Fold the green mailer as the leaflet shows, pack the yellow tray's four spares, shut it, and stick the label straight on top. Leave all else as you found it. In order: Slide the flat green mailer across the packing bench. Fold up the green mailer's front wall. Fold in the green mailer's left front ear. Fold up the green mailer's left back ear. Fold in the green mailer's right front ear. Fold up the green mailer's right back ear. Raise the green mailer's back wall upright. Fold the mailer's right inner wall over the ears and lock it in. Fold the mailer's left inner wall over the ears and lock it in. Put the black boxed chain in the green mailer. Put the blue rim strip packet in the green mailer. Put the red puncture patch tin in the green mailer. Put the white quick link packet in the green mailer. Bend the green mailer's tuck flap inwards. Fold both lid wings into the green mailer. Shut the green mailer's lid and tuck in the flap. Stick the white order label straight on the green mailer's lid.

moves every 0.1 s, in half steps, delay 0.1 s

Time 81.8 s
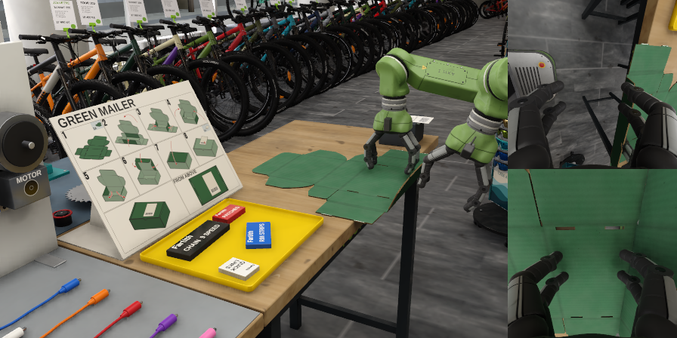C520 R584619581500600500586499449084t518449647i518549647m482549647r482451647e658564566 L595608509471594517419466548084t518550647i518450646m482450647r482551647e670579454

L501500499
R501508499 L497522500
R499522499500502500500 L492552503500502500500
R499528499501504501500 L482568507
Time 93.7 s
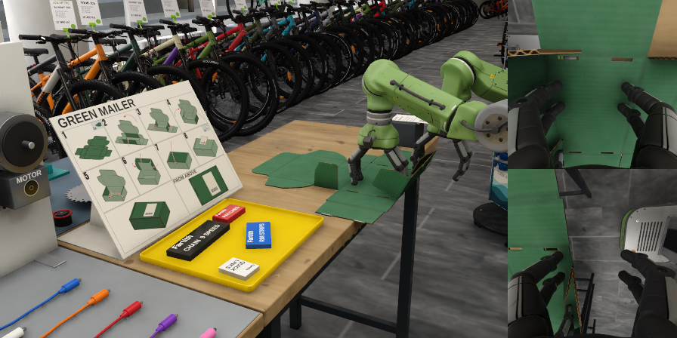C520 R612619573488599508584514448085t518449646i518550646m482550647r482447647e692578558 L570621560500600500415500552086t518550647i518448646m482448647r482550646e619572503

R492494531499500501500r500502500e489506503 L504526499e507508493
R486484559501500504500r500503500 Li500506502
R499478575506500508500
R519472575507498510500
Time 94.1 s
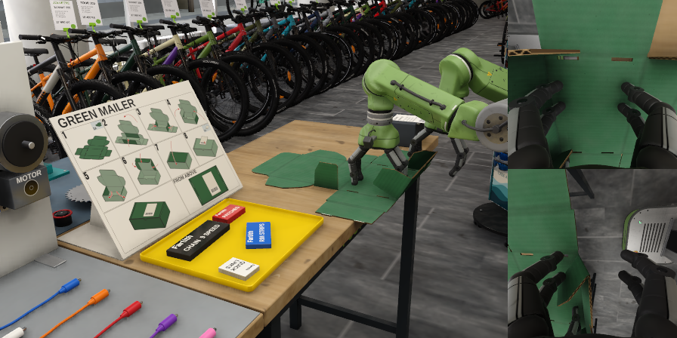C520 R611617581486599509584517448084t518449647i518550646m482550647r482449646e691579559 L570621560500600501415500552086t518550647i518448646m482449647r482550647e619571503

R524446555506498508500 Li500507502m500506501
R512422537t500503500i500497500m500498500r500503500 Li500508501r500505501
R475434545497500492500t500508498i500491497m500492497r500508497 L504526499503500506500m500506501
R438464568489502480500t500511493i500488491m500488492r500512491 L504524499506500511500r500504500
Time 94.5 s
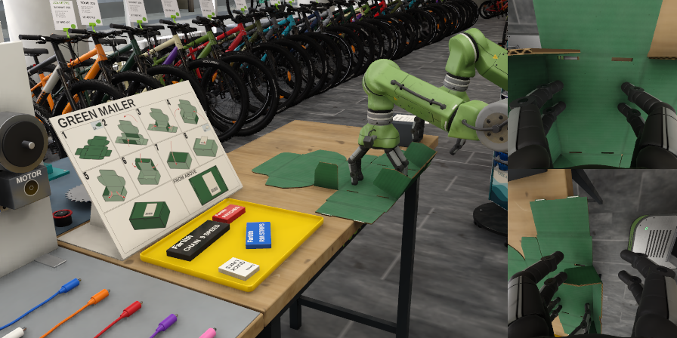C520 R615605591481598511583522449081t518451646i518549646m482549647r482451646e693576559 L570621560500600500415500552085t518550647i518449647m482449647r482550647e619571503

R416484585484502473500t500509492i500487487m500487488r500513487 L504524499510500516500r500504500
R410492588483500472500t500507492i500495493m500493491r500505493 L504522499511498520500
R413496582484500473500t500504494i500496493m500496493r500504493 L504522499513498521500m500505500r500503500
R420498578486500477500m500497495e380416576 L504522499511498520500
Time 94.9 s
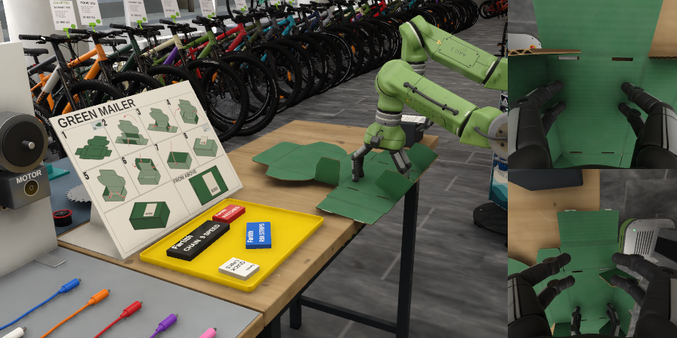C520 R598601608501600500585499448055t518464637i518535635m482534635r482465635e666564573 L571621560489599507416487552085t518550647i518449647m482449647r482551647e624575498

R427508568489500480500i500498496r500503496e399420566 L503522500510498518500
R434524556491500486500t500501498 L500522500509500517500
R446542537496500493500t500503497 L500522500507500513500r500503500
R459548521t500503500i500497499m500498499r500502499
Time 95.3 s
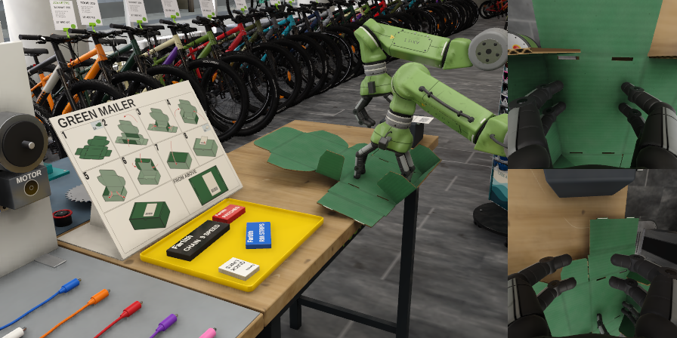C520 R584604621515598491584482448050t518466633i518532631m482531631r482468631e643547588 L571620559478597513418474551085t518550647i518449646m482449646r482552647e630578493

R476542507t500499502i500500501m500501500r500499500 L499524501503498503500r500502500
R487522501t500500499i500501500m500501500r500499500 Lm500506501
R494510500t500501497i500501500
Li500507502r500501500
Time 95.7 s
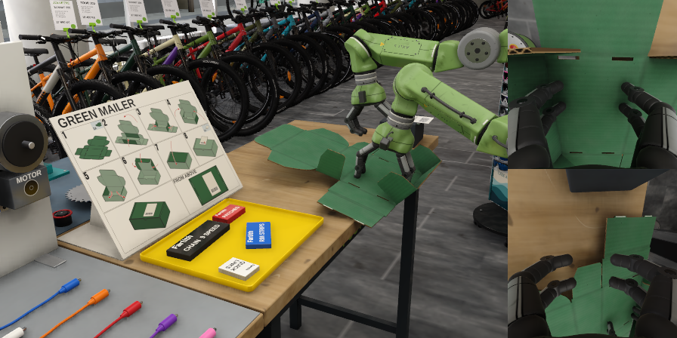C520 R580610623515598491584482448049t518467633i518532631m482532631r482468630e637547591 L571620559477596514418473551085t518550647i518449646m482450646r482552646e631579492

hold
L496524501
hold
Lr500500501
hold
R494504503
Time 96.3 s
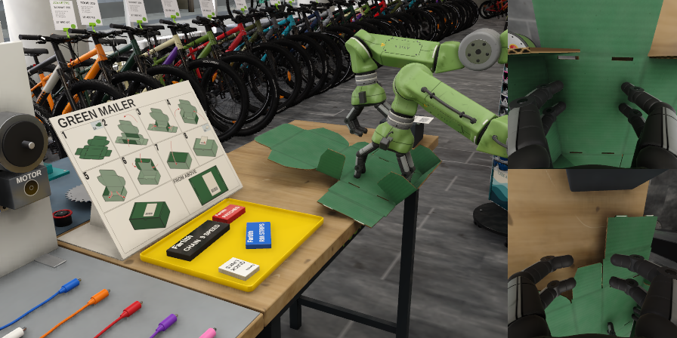C520 R580610623515599491584483448048t518468631i518532630m482532631r482468630e638548591 L571620559477596514418473551085t518550647i518449646m482449646r482551646e631579492

R493504504 Li500508502m500505502
R496504504 Lr500500501
Lr500500501
Lm500506501
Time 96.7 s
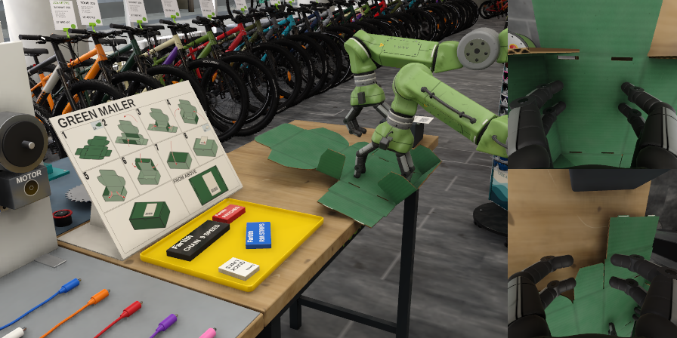C520 R580611623515599491584483448048t518468631i518532630m482532631r482468630e637547591 L571620559478596514418473551085t518550647i518449647m482449647r482551646e631579492

Lr500500501
R494518503499500499500 Li500509501
R490540504497502497500 Lm500506500
R494546503
R504538496
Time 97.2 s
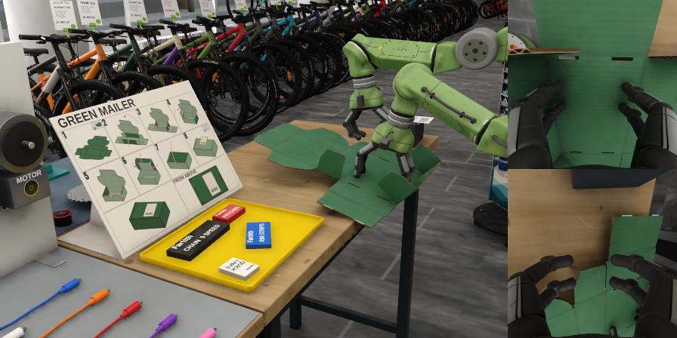C520 R579615623516598490583482448048t518468631i518532630m482532631r482468630e636547592 L571620559478596514418473551085t518550647i518449647m482450647r482551647e631579492

R515520487 Li500509501
R524502481503500503500
R518474479504500507500 Lr500499501
R508454474506500511500 Li500509501
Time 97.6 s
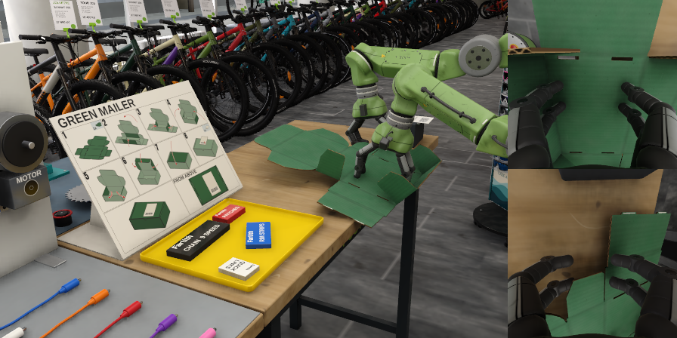C520 R582619621515598491583483448048t518468631i518532630m482532631r482468630e639553589 L571620559478596514418474551085t518550647i518449646m482449647r482551647e631579492

R493450465509500514500
R481460453509500514500r500501500
R471476446507500510500 Lr500498500
R466494446506500508500
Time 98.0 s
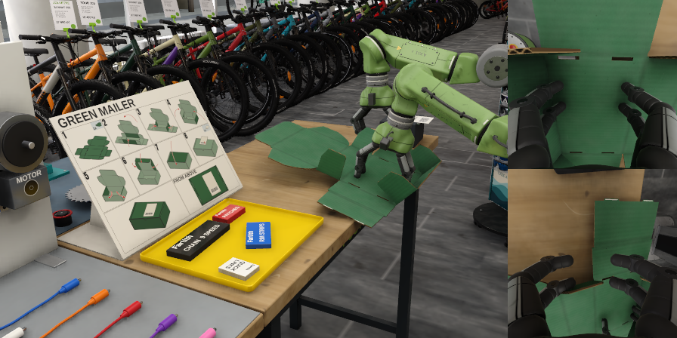C520 R582609613504600497584495447048t518468631i518532630m482532631r482467631e647557582 L571620559477596514418473551085t518550647i518449646m482450646r482551647e631579491

R460512449504500510500r500501500 Li500509501
R460528455506500511500
R464540465504500507500
R472546475501500504500 Lr500497501
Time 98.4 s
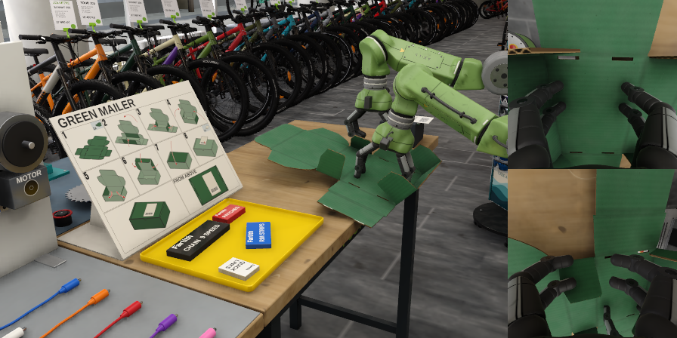C520 R574610602497600502584503446048t518468631i518532630m482532631r482468631e647561576 L571620559477596514418473551085t518550647i518449646m482450646r482551646e631579492

R482532487
hold
R507486513499498499500
R523462525499498496500r500499501
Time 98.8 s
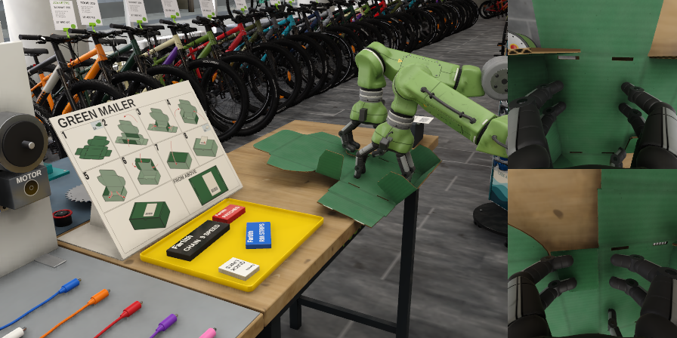C520 R570616598495600503584505446048t518468631i518532630m482532631r482469630e646563574 L571620559478597514418474551085t518550647i518449646m482450646r482552646e630579492

R536442535497500494500 L496524501499498499500r500496501
R540432537494502492500t500501500i500498500m500498500r500501500 L494526503493498490500
R526440534493516496500t500507500i500493500m500493500r500508500 L493528504487498482500i500509502
R503456525494534503500t500511500i500488500m500488500r500511500 L493530504486500477500
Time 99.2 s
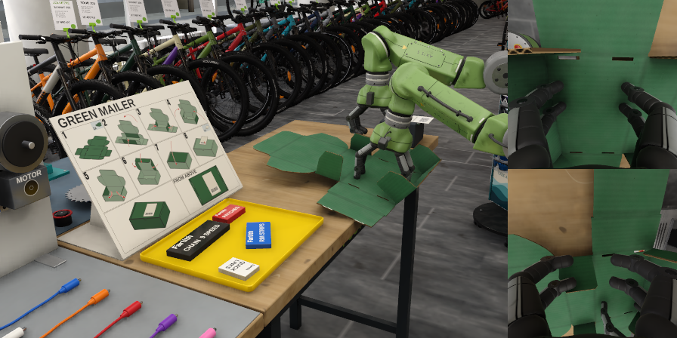C520 R577605604498600501584502447047t518468631i518532630m482532631r482468631e648559577 L571620559482598511417478551085t518550647i518449646m482450646r482552647e628577494

R483478520494558511500t500512500i500488500m500488500r500512500 L494530503486500477500r500495501
R469496517496578518500t500500499i500499499m500498499r500502499 L496530501489498480500
R462506516496586521500t500503498i500494497m500493497r500507496 L499528499494498489500
R460508514496588524500t500498500i500496500m500497500r500503500 L503526497
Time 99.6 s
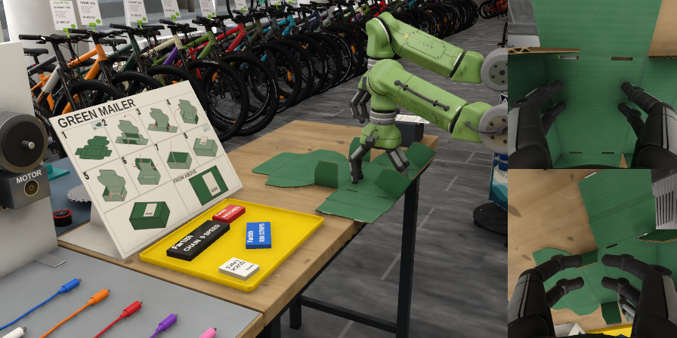C520 R575599609490600499557505418025t518479631i518521630m482520630r482480631e648560580 L570621560499600501415499552085t518550647i518449647m482449646r482550647e620572502

R460506512496588524500t500502501i500496501m500497501r500503501 Li500512501m500504501
R459508510496588524500t500504501
R459510510496590524500t500505499i500495498m500494498r500506498 Li500512501r500498501
R460512512496588524500t500501500i500500501m500499500r500501500 Li500512501m500503501
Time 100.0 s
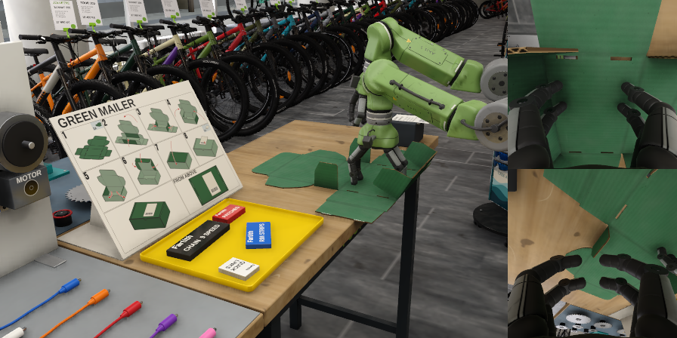C520 R566600612475597508495507400021t518480631i518517630m482517630r482483630e648565578 L570621560500600500415500552086t518550647i518448647m482451647r482550647e619571503

R469520509496564518500t500501500i500501501m500501501r500499501 Lm500502501
R483534506497536511500 Li500513501
R493530501500516506500 Lr500498501
R499516501500506503500 Lm500501501
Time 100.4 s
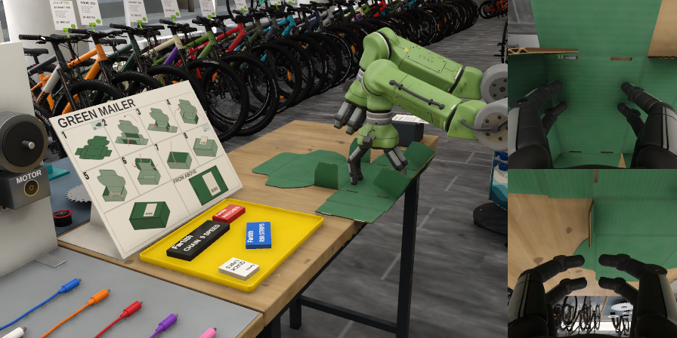C520 R559605613469593519449500414018t518483630i518517631m482516631r482484631e647568576 L570621560501600501415500552086t518550647i518448647m482451647r482550647e619571503

Lr500499501
Li500514501
Lm500500501
hold
hold
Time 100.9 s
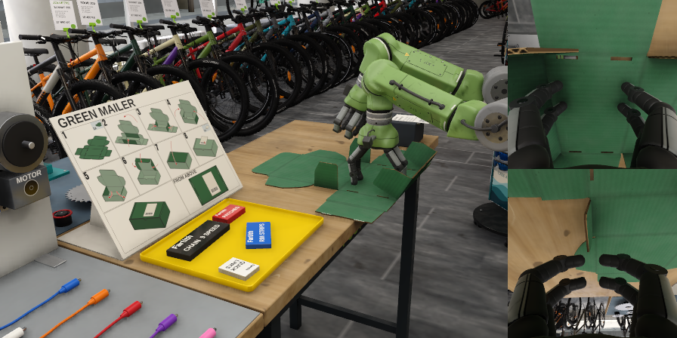C520 R559607614468593519447500415018t518483630i518517631m482517631r482483631e648569576 L570621560501600501415500552086t518550647i518448647m482451647r482550647e619571503

Lm500499500
Li500515500
R500500500
Lm500498500r500500501
R500500500
Lm500498501
Li500513501m500497501
R500508503
R501524504 Lr500501500
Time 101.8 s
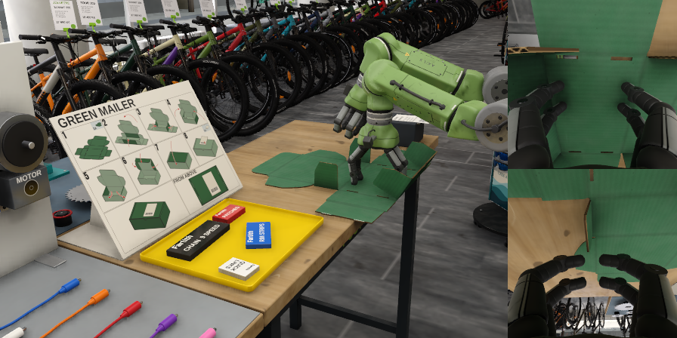C520 R559606613468593519447500415018t518483630i518517631m482517631r482483631e648569576 L570621560500600501415500552083t518550647i518451646m482451647r482550647e619571503

R503538503501498501500 Li500512501m500497500r500501500
R501544501 Lm500496500
R501536501 L504526496499500501500
R500520500
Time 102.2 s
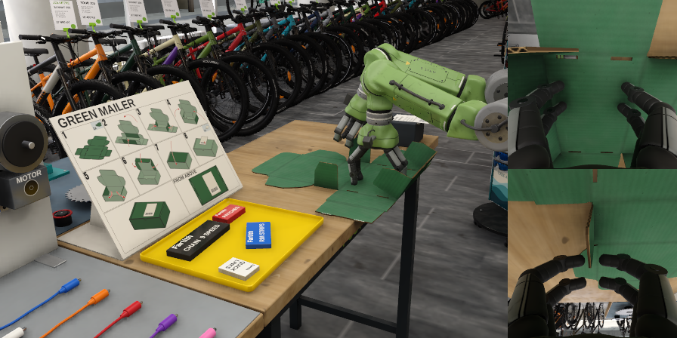C520 R559614614468593520448500415018t518483630i518517631m482517631r482483631e650571575 L570621560501600500415500552084t518550647i518451646m482451646r482550646e619571503

Li500511502
Lm500496501r500502501
Rt500504500i500495500m500495500r500505500
Rt500505500 L506526494m500496500
Ri500495500m500495500r500505500 Li500511501r500503501
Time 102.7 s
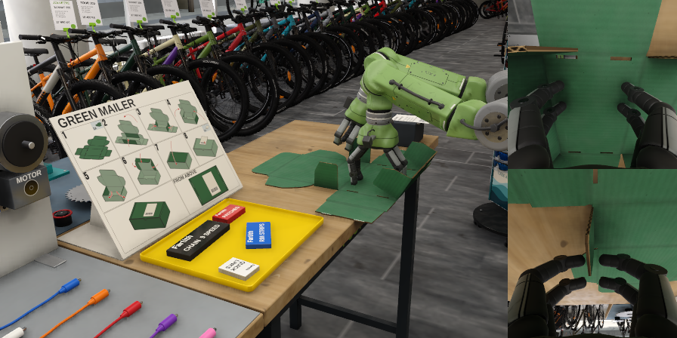C520 R559616614468593520448500415016t518484630i518516631m482516631r482484631e650572575 L570621561500600500415500552084t518550647i518450647m482450647r482549646e619571503

Rt500503500i500495500m500495500r500505500 Lm500495500
Rt500503500i500495500m500495500r500505500 Li500510501
Rt500503500i500495500m500495500r500505500 Lm500498500r500503501
Rt500504500i500495500m500495500r500505500 Li500509501
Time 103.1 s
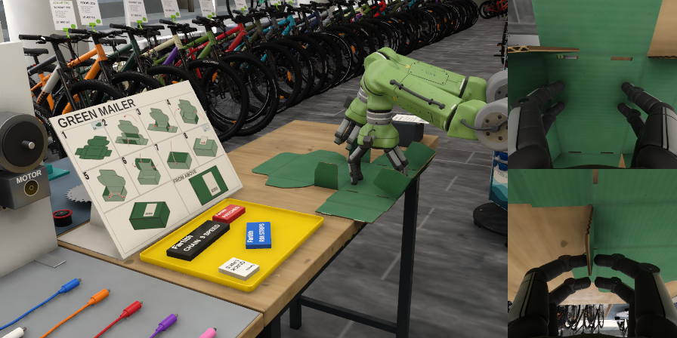C520 R559615614468593520448500415004t518489630i518509631m482510631r482491631e650572575 L570621560500600500415500552083t518550647i518451647m482448647r482550647e619571503

Rt500504500i500499500 Lm500499500
Rt500503497i500493495m500494495r500506495
Rt500508493i500485489m500486489r500514489 Li500508501
Rt500512490i500478483m500480484r500520484 Lm500499500
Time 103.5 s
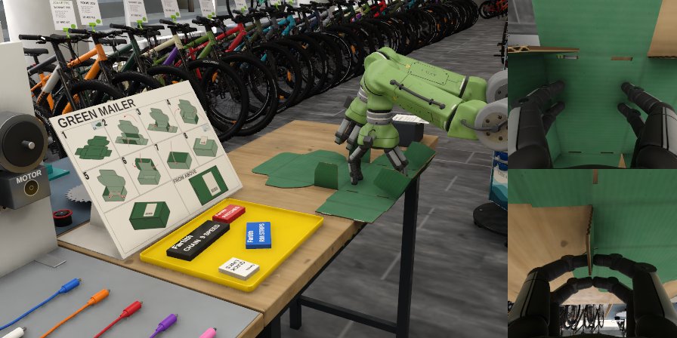C520 R559615614468593520448500415000t518492631i518507631m482506631r482494631e650572575 L570621560500600500415500552083t518550647i518451647m482448647r482550647e619571503

Lm500501500
R504494499501500501500t500513492m500479485r500521485 Li500507501r500504500
R517480489504500504500
R531470480506500508500i500478484
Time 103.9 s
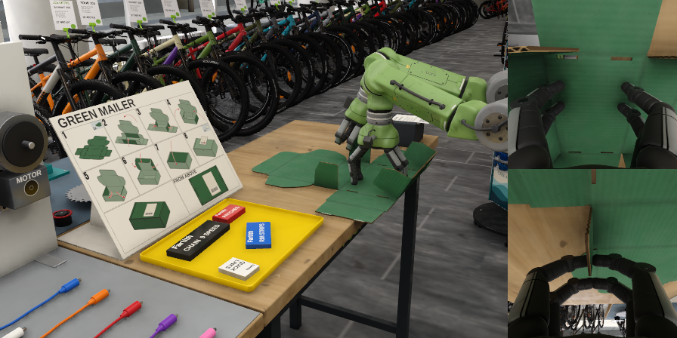C520 R560615613467592520448500415000t518493629i518507630m482505629r482495629e651572575 L570621560500600500415500552083t518550647i518451646m482448647r482550647e619571503

R541472473507500510500t500512491 Lm500502500
R544478473507500510500 Li500507502m500503500r500505501
R544484473506500508500
R539494471504500507500 Li500506502m500503500r500507501
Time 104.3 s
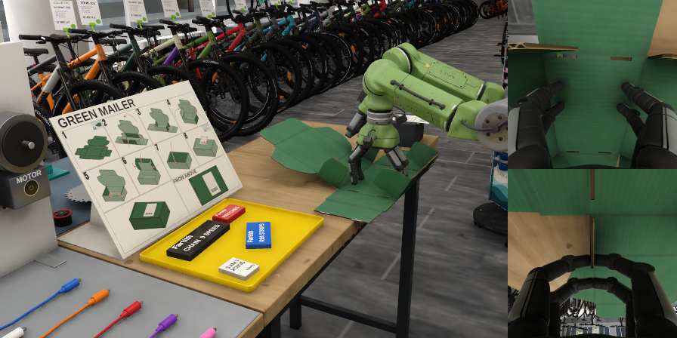C520 R567609609460588525447500415000t518493630i518506631m482505629r482495630e661578570 L570621561500600500415500553083t518550647i518451646m482448646r482548646e620571503

R535504473503500506500 Li500506502
R532512476503498506500 Lr500508501
R531518477503498506500 Li500505502
R531526477501500504500 Lm500500501r500508501
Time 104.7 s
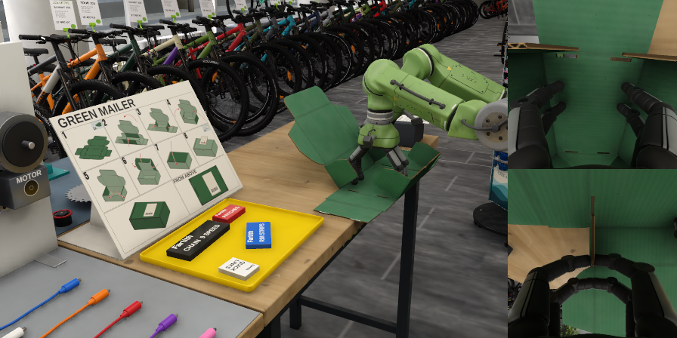C520 R574608605454584528448500415000t518492630i518506631m482505629r482495630e671582566 L570621561500600500415500553083t518550647i518451646m482450646r482549647e619571503

R528532480503500503500 Lm500499500r500509500
R521532484503500503500
R510528490 Li500503502m500499500
R501524496 Li500502502
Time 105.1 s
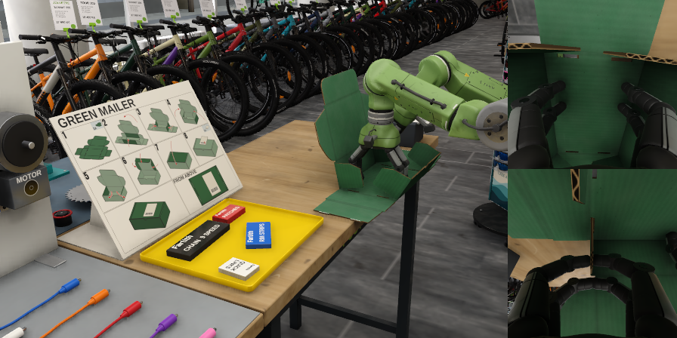C520 R580610601451581531447500415000t518492629i518506631m482505629r482495630e679585563 L571621560500600500415500553082t518550647i518452647m482450647r482551647e619571503

Li500501502
Li500500501
Rt500512493i500478482
Li500499501
R497520500 Lr500506500
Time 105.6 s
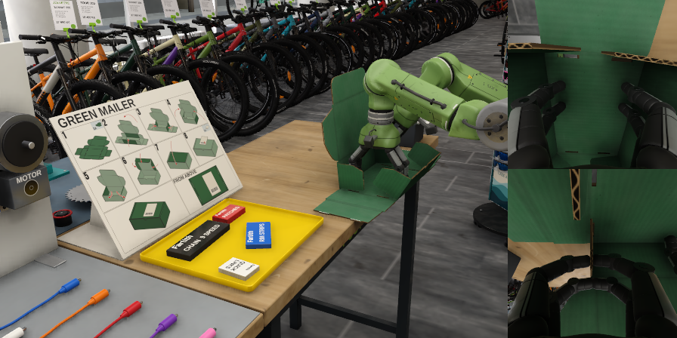C520 R581610601451581531447500415000t518492629i518506631m482505629r482495630e681585562 L571621560500600500415500553082t518550647i518452647m482449647r482551647e619571503

R500522497 Li500498501
R503522494 Li500497501
R503524494 Lm500501500
R501522496 Li500497501r500505499
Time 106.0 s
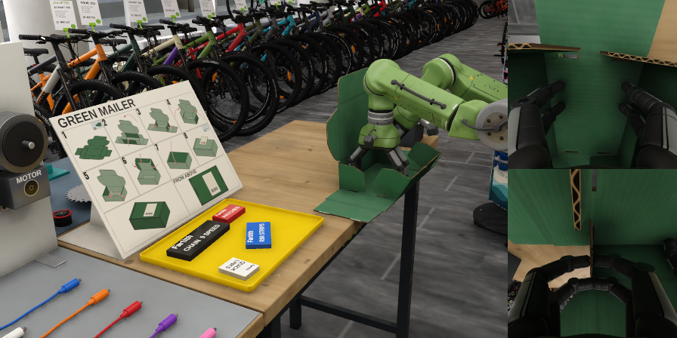C520 R581611600451581531447500415000t518492629i518506630m482505629r482495630e681585562 L570621560500600500415500553082t518550647i518452646m482449646r482551647e619571503

R501522496 Li500496501
hold
Li500495502
Lm500502501
Li500494502
Lr500504500
Rt500512494 L501514496i500493501
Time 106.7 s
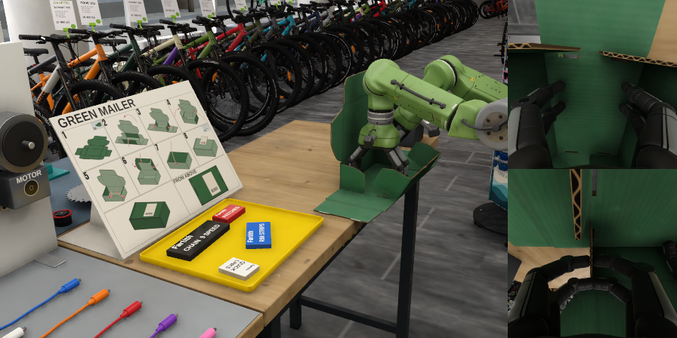C520 R582612600450581531447500415000t518492629i518506630m482505629r482495630e683585562 L570621560500600500415500553082t518550647i518452647m482449647r482552646e619571503

L503488494
L504454490501492501500t500496500i500501500m500504500r500496500
Rt500513492i500479484 L507418484501478501500t500490495i500508498m500508496r500488497
L511410477500462500500t500489492i500509498m500511492r500488496
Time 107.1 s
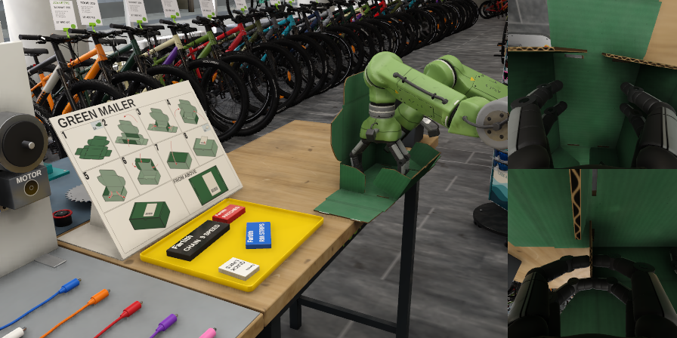C520 R582612600451581531447500415000t518492629i518506630m482505629r482495630e683586561 L571615559500600500413500549081t518548646i518450647m482452647r482551646e620570502

L507424473500450500500t500492492i500510491m500512486r500488490
Re501500499 L500444472500440500500t500493491i500513484m500512487r500487486e504460484
Re501502499 L491470475499430499500t500490491i500511486m500511492r500488489e504462484
Re501504499 L487490476499424499500t500492494i500510492m500510497r500489494e501472487
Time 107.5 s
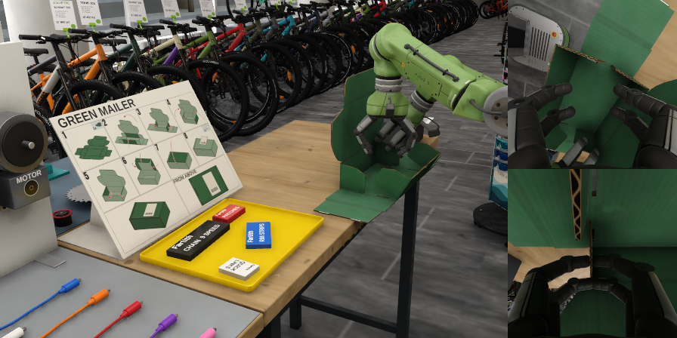C520 R582612600451581531447500415000t518492629i518506630m482505629r482495630e683586561 L572600554499600501401499512052t518535635i518467635m482469632r482533634e621563500

Re507496499 L481502476499422499500i500510498m500506499r500490498e500486489
L479504476500420500500t500497500i500505500m500505500r500495500e497496489
L477506477500420500500t500496499i500505500r500496500e496500490
L477510480500422500500t500494499i500503500e493504493
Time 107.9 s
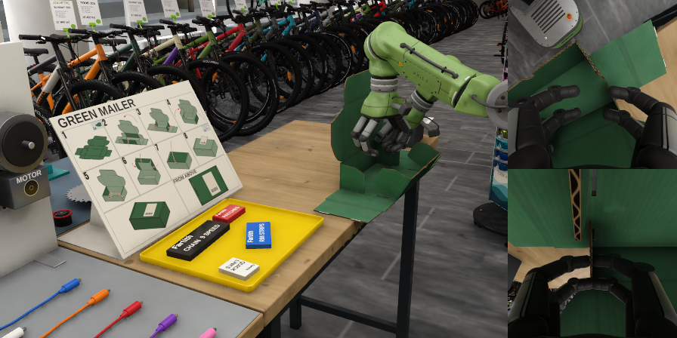C520 R582612600451581531447500415000t518492629i518506630m482505629r482495630e683585561 L569600548500600500411500455035t518527631i518476631m482477631r482523631e621560497

Re500502500 L474512486500424500500t500496499i500502499m500502499r500498499e487514499
L477514492500438500500t500501500i500501500m500501500r500499500
L484506496500466500500t500501500
L494504497500488500500t500498499i500505498m500505498r500495498
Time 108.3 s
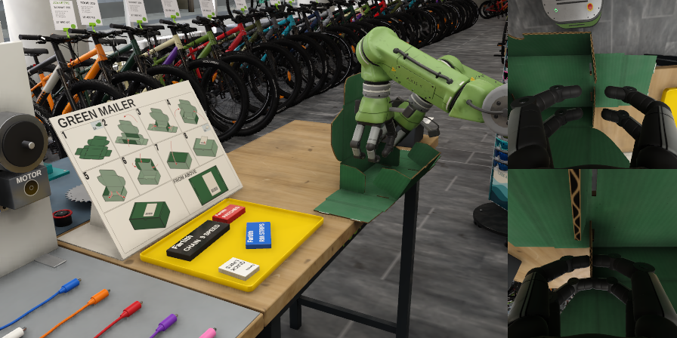C520 R582612600451581531447500415000t518492629i518506630m482505629r482495630e683585561 L564602546500600500442500418030t518524630i518478630m482479631r482521630e619562497

Lt500499500i500500501m500501500r500499500
Lt500498501i500500501m500499501r500501501
Lm500498501
L499500501
L499512501t500498500i500501500r500499500
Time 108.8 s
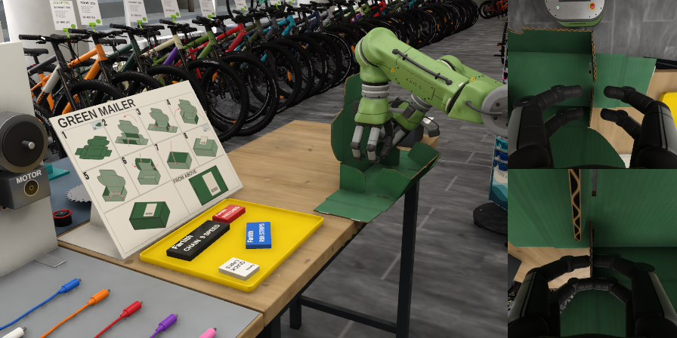C520 R582612600451581531447500415000t518492629i518506630m482505629r482495630e683585561 L564602545500600500444500417026t518522631i518479631m482480631r482520631e619562497

L494538500r500499500
L492562500
L493568499m500501500
L497558500
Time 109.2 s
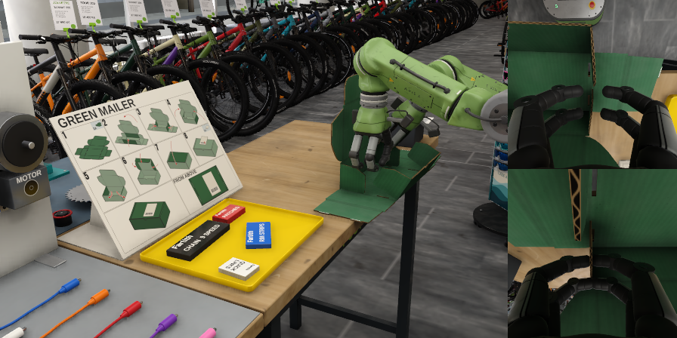C520 R582612600451581531447500415000t518492629i518506630m482505629r482495630e683585561 L563610546500600500444500417024t518520631i518480631m482479631r482520631e618566497

L500530500
L500508500
hold
Lt500496500i500505500m500505500r500495500
